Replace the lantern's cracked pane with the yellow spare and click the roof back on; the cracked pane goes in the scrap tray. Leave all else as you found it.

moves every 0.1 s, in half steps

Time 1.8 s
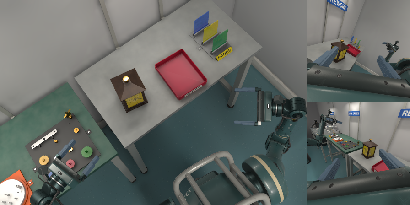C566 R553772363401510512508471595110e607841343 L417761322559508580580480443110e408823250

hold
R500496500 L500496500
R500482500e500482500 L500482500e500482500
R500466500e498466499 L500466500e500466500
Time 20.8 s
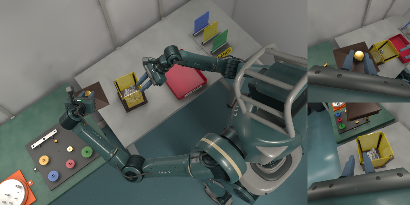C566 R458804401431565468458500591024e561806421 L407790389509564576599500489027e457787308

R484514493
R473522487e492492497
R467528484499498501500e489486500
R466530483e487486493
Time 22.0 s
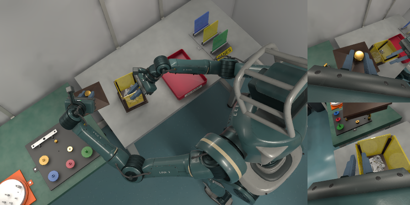C566 R447814396431564467457500590013e556801419 L407790389509564576599500489027e457787308

hold
hold
hold
hold
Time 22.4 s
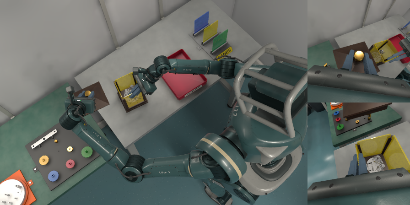C566 R447814396431564467457500590002e556801419 L407790389509564576599500489027e457787308

R500488500
R500472500
R500448500
R503430500
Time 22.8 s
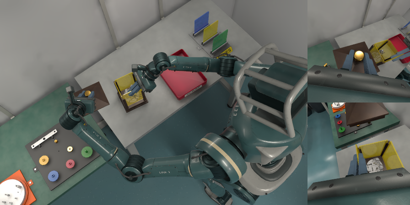C566 R447805396431564467457501590002e555798419 L407790389509564576599500489027e457787308

R501420499
R500416500e484444518
R500414500501500499500e486438517
R506418503503500500500
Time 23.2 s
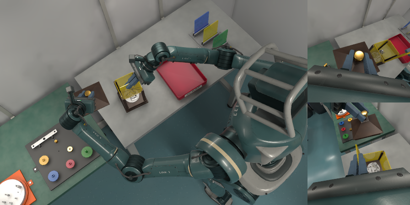C566 R447787396431564467457500591002e552787423 L407790389509564576599500489027e457787308

R527432518510500504500
R552450538517500509500
R571474554523502511500
R581496561527502513500
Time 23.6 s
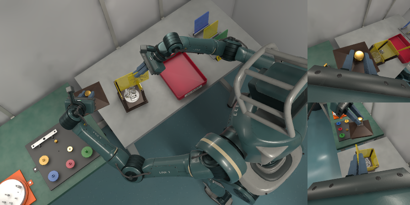C566 R459777405426563477459484590002e557785432 L407790389509564576599500489027e457787308

R585518562531500514500
R583534561533500513500e583550552
R575550558531502514500
R568562554531502514500
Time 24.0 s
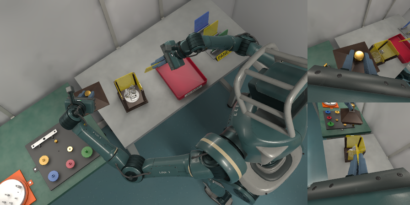C566 R477786418419558493463459583002e575795444 L407790389509564576599500489027e457787308

R561574547531500514500
R557580542531500514500
R552582541530502513500
R552580541530502513500e598550493
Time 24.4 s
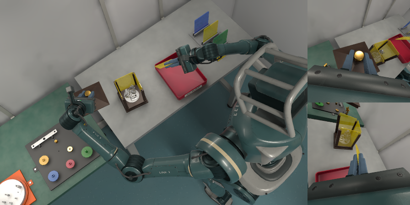C566 R488801426414551505468439573002e597806447 L407790389509564576599500489027e457787308

R548574537528502511500e592550482
R541564533524502510500
R530544524517502509500
R520528514510500504500
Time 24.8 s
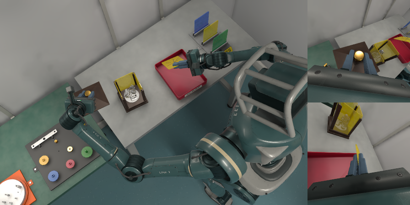C566 R498815433410542514474424560002e615814444 L407790389509564576599500489027e457787308

R508512506504500501500
R501504501
hold
hold
R499512501
